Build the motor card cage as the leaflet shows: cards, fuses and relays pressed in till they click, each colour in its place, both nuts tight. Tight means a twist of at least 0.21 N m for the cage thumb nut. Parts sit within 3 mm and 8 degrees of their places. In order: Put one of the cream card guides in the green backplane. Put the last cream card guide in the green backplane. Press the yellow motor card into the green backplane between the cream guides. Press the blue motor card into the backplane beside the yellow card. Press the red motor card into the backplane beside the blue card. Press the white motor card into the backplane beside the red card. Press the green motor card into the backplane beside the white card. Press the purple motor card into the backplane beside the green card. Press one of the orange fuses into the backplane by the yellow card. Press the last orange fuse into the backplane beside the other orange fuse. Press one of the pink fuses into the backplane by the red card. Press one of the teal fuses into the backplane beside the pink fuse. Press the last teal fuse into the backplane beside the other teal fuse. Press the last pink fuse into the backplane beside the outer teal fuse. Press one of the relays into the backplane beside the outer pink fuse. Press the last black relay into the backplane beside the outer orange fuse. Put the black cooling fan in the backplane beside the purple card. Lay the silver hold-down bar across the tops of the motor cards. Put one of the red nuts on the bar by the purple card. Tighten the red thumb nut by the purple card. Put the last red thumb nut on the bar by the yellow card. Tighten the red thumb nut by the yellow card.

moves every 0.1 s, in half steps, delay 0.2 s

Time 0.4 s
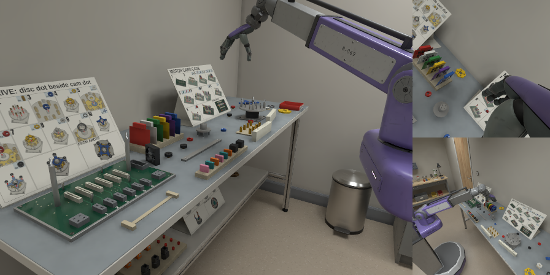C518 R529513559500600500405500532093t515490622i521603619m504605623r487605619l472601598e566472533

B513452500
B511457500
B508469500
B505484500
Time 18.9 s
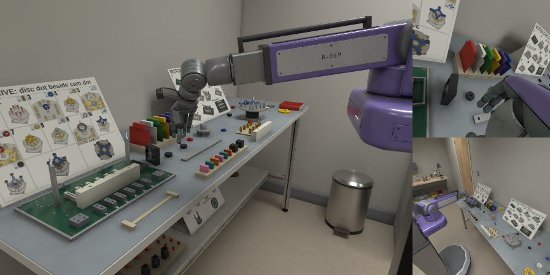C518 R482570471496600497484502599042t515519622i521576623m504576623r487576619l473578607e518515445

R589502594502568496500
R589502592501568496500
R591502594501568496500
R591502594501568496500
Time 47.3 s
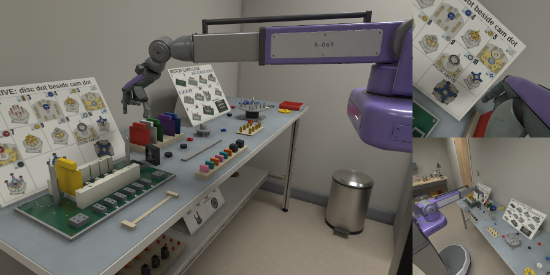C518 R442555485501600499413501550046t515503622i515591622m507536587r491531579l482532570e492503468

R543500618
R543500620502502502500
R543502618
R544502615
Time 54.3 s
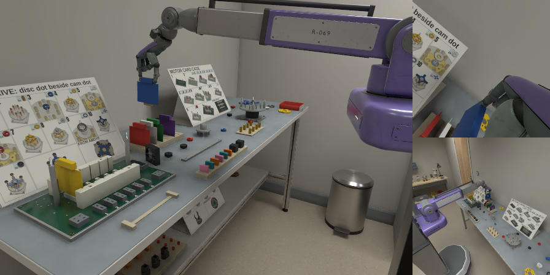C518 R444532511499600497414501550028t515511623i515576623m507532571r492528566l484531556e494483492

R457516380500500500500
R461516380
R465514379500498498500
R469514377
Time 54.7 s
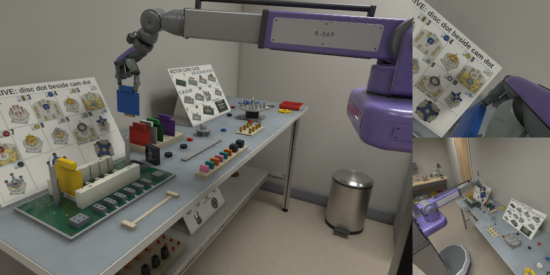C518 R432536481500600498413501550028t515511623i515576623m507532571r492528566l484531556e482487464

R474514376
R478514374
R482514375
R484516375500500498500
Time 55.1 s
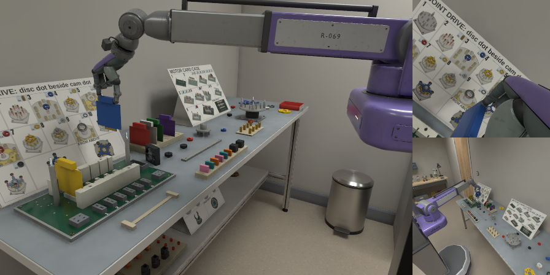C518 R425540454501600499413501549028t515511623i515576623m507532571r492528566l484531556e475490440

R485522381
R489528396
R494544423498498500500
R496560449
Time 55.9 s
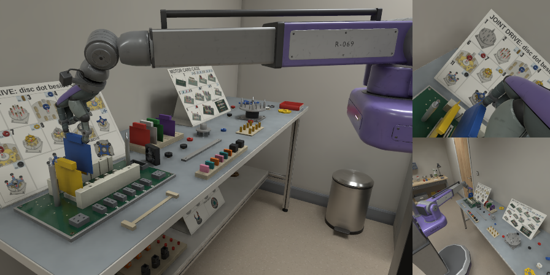C518 R420556417502600499413503549028t515511623i515576623m507532571r492528566l484531556e470503412

R504498502
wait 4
R501496504
hold
hold
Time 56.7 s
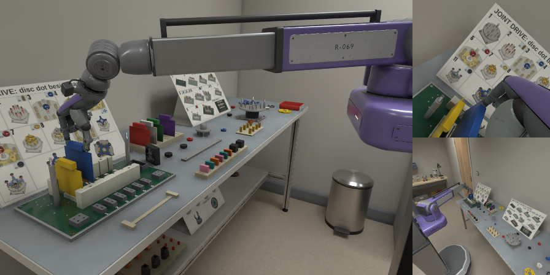C518 R420559417502600499413503549028t515511623i515576623m507532571r492528566l484531556e470507412

hold
R502496502502502498500
R499496504
R500500502
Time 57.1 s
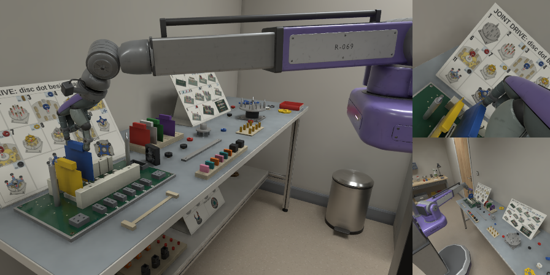C518 R420559418503600499413503549028t515511623i515576623m507532571r492528566l484531556e469506412

R502506502
R502508500
R502508500
R502504500
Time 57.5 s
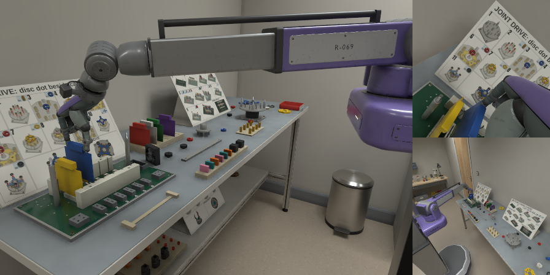C518 R419561418503600500413503550028t515511623i515576623m507532571r492528566l484531556e469507412

hold
hold
R504508502
R504520502
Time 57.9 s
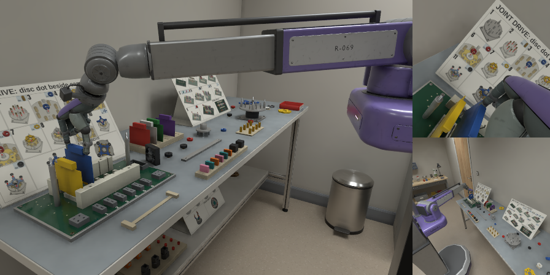C518 R419562418503600500413503550028t515511623i515576623m507532571r492528566l484531556e469508412

R502524502
R502522500
R502518500
R502512502
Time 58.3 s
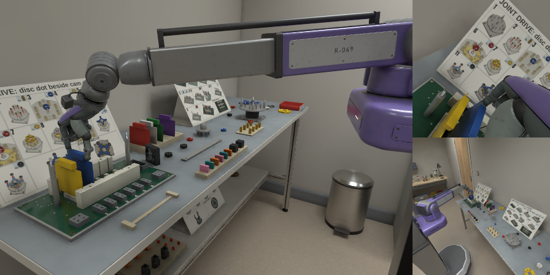C518 R419567418503600500413503550028t515511623i515576623m507532571r492528566l484531556e469513412

R502508502
R504512502
R502516500
R502518502
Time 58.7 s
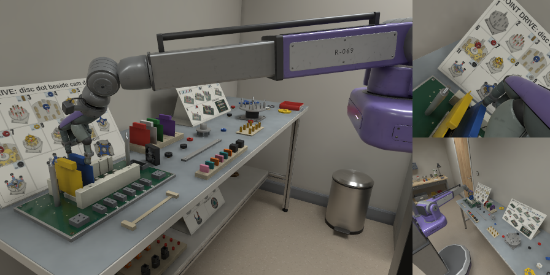C518 R419569418503600499413503550028t515511623i515576623m507532571r492528566l484531556e469515412

R502518502
hold
R502518502500502498500
hold
hold
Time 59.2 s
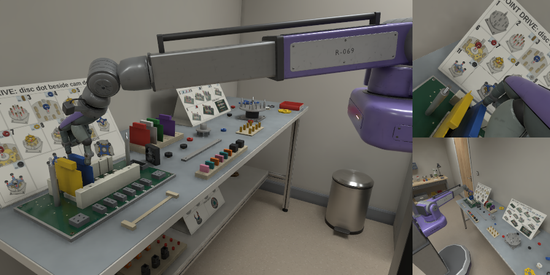C518 R419569418503600499413503550028t515511622i515577623m507532571r492528566l484531556e468515412

R504514502t501513498i501484498
R504512502t500504500i500495500r500500499
R502510502t500499500i500501500r500500499l501500500
R502506502r499500500l500500499
R501504504t500499500r499500500l500500501
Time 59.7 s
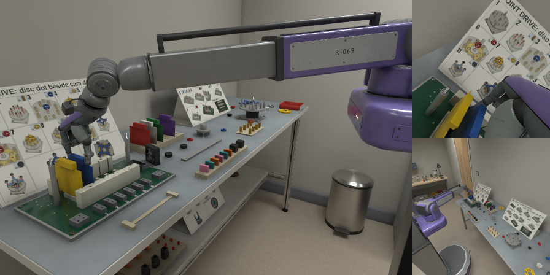C518 R419569418503600500414503550028t515511623i515578623m507532570r492528566l484531556e468515412

R501498504t500499500i500501500r500500499l500500501
R504480502t500497500i500503500r501500500
R503456504t500493499i500508499m500501505r500500503l500499504
R505436511t500491499i500510499m500502509r500501505l499500508
R509432523t500492500i500510499m499503512r500501505
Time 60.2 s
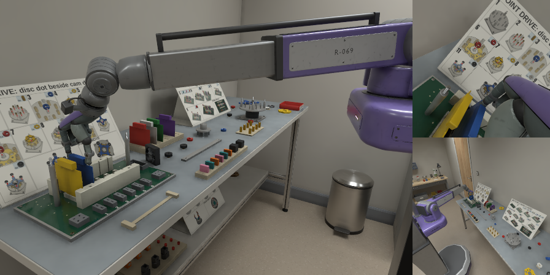C518 R419568418503600500414503550032t515509623i515580623m507532570r492528566l484531556e468513412

R514448548t500496500r500500504l499502509
R519472573500500502500t501500500m500502507r500501503
R523488600t500502500m500502504r500501503l500501505
R530498615t500503500r500501502
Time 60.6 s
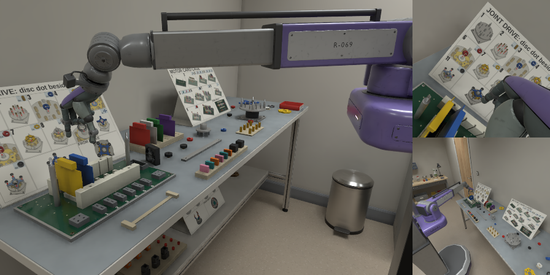C518 R421555424503600500414503550048t515499622i515591622m506534582r492529572l482531564e470503417

R531502623t500503500r500501502l500501502
R532504625502500502500i500499500m500500501l500501502
R532502625r500501501
R532502625
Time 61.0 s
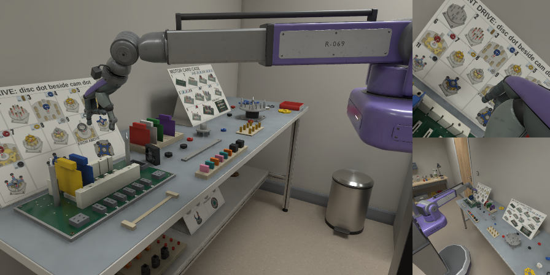C518 R427554451502600499414502550047t515502622i515592622m506536586r492530577l482532569e478502443

R530502625
R530502625502502502500
R531502621
R530504615
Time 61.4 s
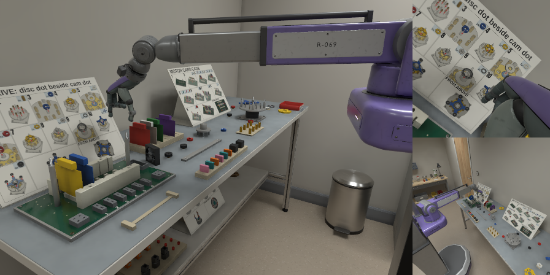C518 R433555478501600500414501550045t515503622i515591622m506536587r492531578l482532570e484503466

R524512594
R519522569502500502500
R511532540
R506534515
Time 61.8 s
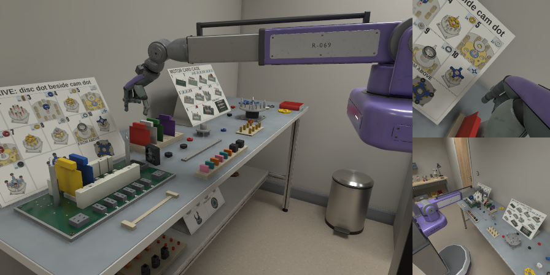C518 R438557499501600500414501551045t515503622i515591622m506536587r492531578l482532570e488505481

R503522504500500500500
hold
hold
hold
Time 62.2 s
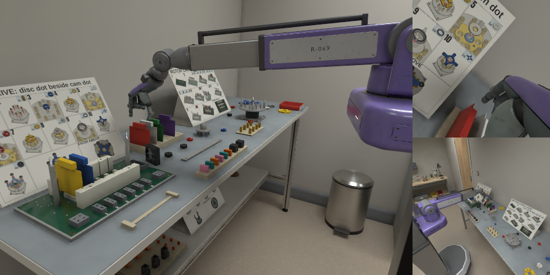C518 R440564504500600500414500550045t515503622i515591622m506536587r492531578l482532570e489511485

hold
R502498500
hold
R502498498
hold
R502498500
hold
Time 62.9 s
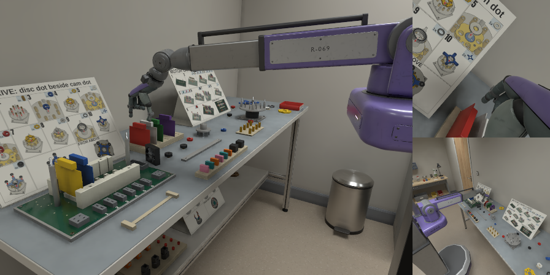C518 R440564504500600500414500550045t515503622i515591622m506536587r492531578l482532570e489511485

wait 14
R500510500498500502500i500489501
R500524502494502503500t500504500i500486501
R500526502i500488501
R502524500498500502500t500504500i500492500
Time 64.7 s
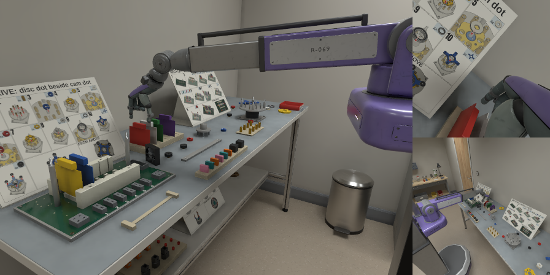C518 R439566504499600499414500551042t515503622i515585622m506536587r492531578l482532570e489512485

R502518498t500503500i500499500
R502512500t500503500
Rt500504500
R502500500t500505500
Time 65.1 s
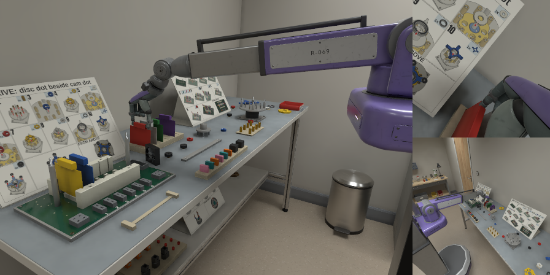C518 R439571504498600497414500551034t515508622i515578623m506536587r492531578l482532570e489517486

Rt500502500i500496500
Rt501508499i501488499m500499498r500500498l501500499
Rt501514498i502482498m500498496r500499496l501499496
Rt501517498i502481498m500498496r500499496l502499496
Rm500498496r500499496l502499496
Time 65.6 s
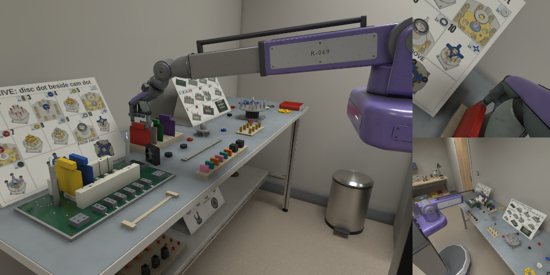C518 R439571504498600497414500551030t515511622i515578623m506536586r492531577l482532569e489517486

Rm500498496r500499496l502500496
Rm500499496r500499496l501499496
R502496500m500499496r500499496l501499496
R502478500m500499496r500499496l500499496
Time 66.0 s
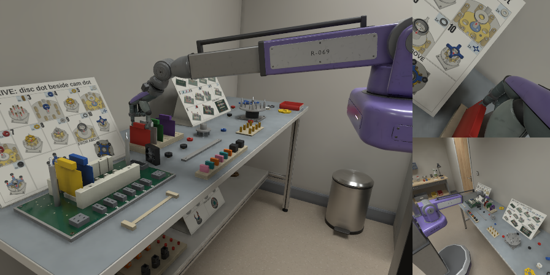C518 R439571504498600497414500551028t515512622i516577623m506533581r492530572l484531563e489517486

R502456500t501516497m500499496r500499496
R502428500m501499496r500499496
R501406496m501500496r500500496l500501499
R495394489
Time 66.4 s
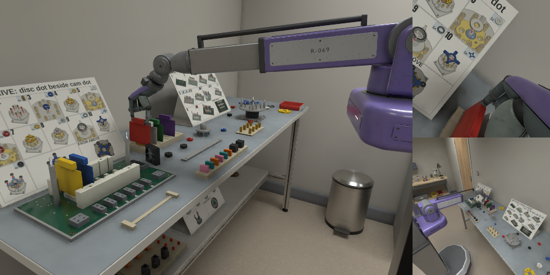C518 R439562504498600497414500551028t515512622i516577623m507532575r492528568l483530559e489510486

R490396481
R484416470m500500497r500500497l501501499
R477444459
R469474442
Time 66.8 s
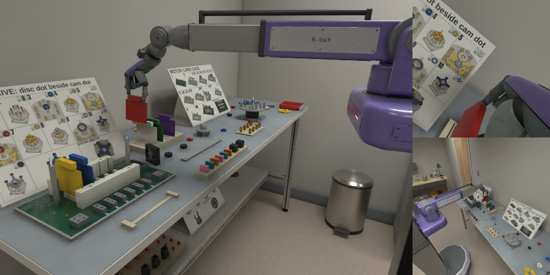C518 R437543501498600497414500551028t515512622i516577623m507532572r492529566l483531557e488495484

R465496429
R459504410500498498500
R457508396
R462508386
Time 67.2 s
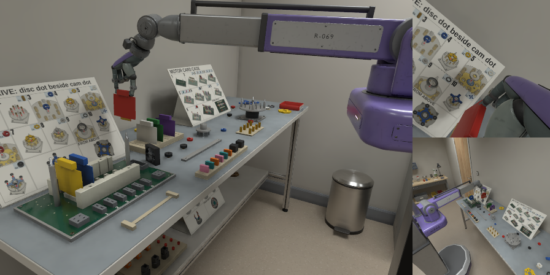C518 R430539487499600497414500551028t515512622i516577623m507532570r492528564l483531556e482489473

R471508383500498500500
R483508381500498498500
R493510380
R501508379
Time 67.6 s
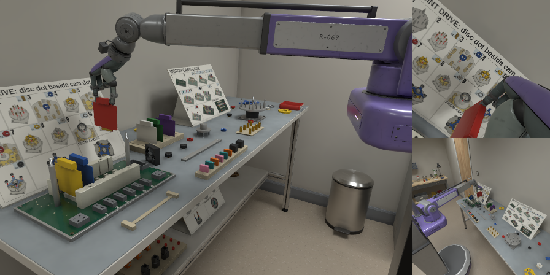C518 R422541462500600498413501550028t515512622i516577623m507532570r492528564l483531556e474491453

R509508384500498498500
R513514399
R515524417
R511542445
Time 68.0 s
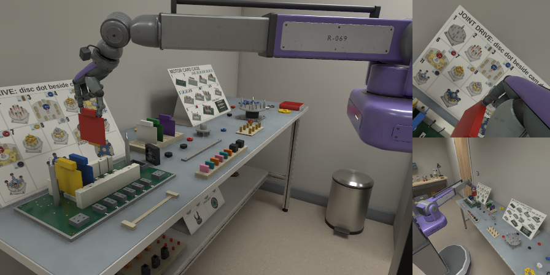C518 R422545433502600499413502549028t516512622i516577623m507532570r492528564l483531556e473494425

R507558465
R504554484
R502542496
R504522502500500500500
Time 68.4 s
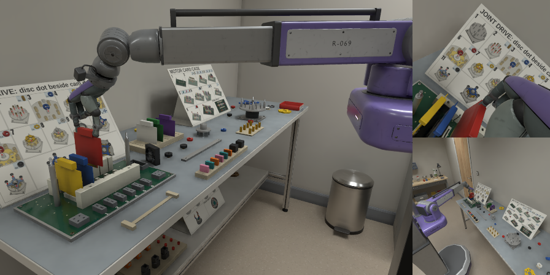C518 R423555425502600499413502549028t516512622i516577623m507532570r492528564l483531556e474501418

R504506502
hold
hold
hold
hold
